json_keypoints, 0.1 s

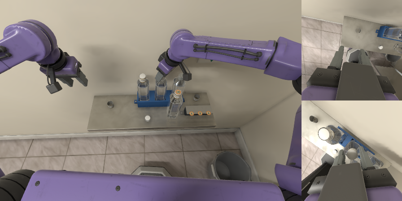R 547 -26 230, 21 25 -94, 78 -62 1, 42. L 432 294 302, 21 1 -98, 9 -100 0, 44. Base. Head 3 59. Camera 118 3 705, 52 3 -85, 5 -100 0
{"right": {"points": [521.9, -56.5, 343.0, 522.4, -6.7, 229.5, 571.3, -45.3, 229.9]}, "left": {"points": [407.7, 292.8, 419.0, 435.2, 262.3, 301.7, 429.7, 326.5, 301.5]}, "base": [0.0, 0.0, 0.000], "head": [0.051, 1.021]}

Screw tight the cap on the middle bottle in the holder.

{"right": {"points": [542.3, -66.5, 342.5, 517.2, -22.2, 229.5, 578.9, -30.9, 229.5]}, "left": {"points": [407.6, 293.2, 419.0, 435.1, 262.8, 301.7, 429.6, 327.0, 301.4]}, "head": [0.049, 1.021]}
